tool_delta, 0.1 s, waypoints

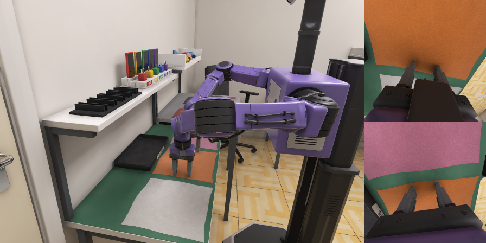R 58 519 996, 0 100 0, 98 0 -21, 48. L 9 520 786, 1 100 0, 98 -1 -20, 48. Base. Camera 1254, 1 35 94, 100 -2 0

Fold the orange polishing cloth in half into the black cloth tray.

R500501505 L500500505502500500500 B500500501
